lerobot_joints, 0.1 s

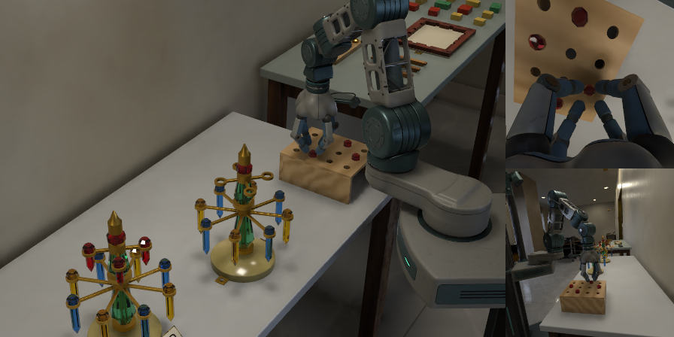R joints 41 24 16 123 0 42 -95, 319 -400 121, -1 1 -100, 87 49 0, 31, tips 0 -25 157, 25 0 157, 0 25 157, -25 0 157. Torso joints 579. Base. Camera 561 1346 1142, -4 -85 -53, -100 4 2
{"j1.pos": 41.3, "j2.pos": 23.7, "j3.pos": 15.8, "j4.pos": 122.9, "j5.pos": 0.2, "j6.pos": 41.7, "j7.pos": -94.7, "grip.pos": 19, "thumb_x.pos": 0.0, "thumb_y.pos": -25.3, "thumb_z.pos": 156.7, "index_x.pos": 24.6, "index_y.pos": 0.0, "index_z.pos": 157.1, "middle_x.pos": 0.0, "middle_y.pos": 24.8, "middle_z.pos": 157.3, "ring_x.pos": -24.8, "ring_y.pos": 0.0, "ring_z.pos": 157.2, "t1.pos": 579.5, "forward.pos": 0.0, "left.pos": 0.0, "turn_left.pos": 0.0}

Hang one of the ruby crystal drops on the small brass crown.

{"j1.pos": 41.3, "j2.pos": 23.6, "j3.pos": 18.1, "j4.pos": 123.5, "j5.pos": 0.2, "j6.pos": 38.7, "j7.pos": -94.6, "grip.pos": 15, "thumb_x.pos": 0.0, "thumb_y.pos": -22.3, "thumb_z.pos": 156.7, "index_x.pos": 20.6, "index_y.pos": 0.0, "index_z.pos": 157.1, "middle_x.pos": 0.0, "middle_y.pos": 19.8, "middle_z.pos": 157.3, "ring_x.pos": -20.8, "ring_y.pos": 0.0, "ring_z.pos": 157.3, "t1.pos": 579.5, "forward.pos": 0.0, "left.pos": 0.0, "turn_left.pos": 0.0}
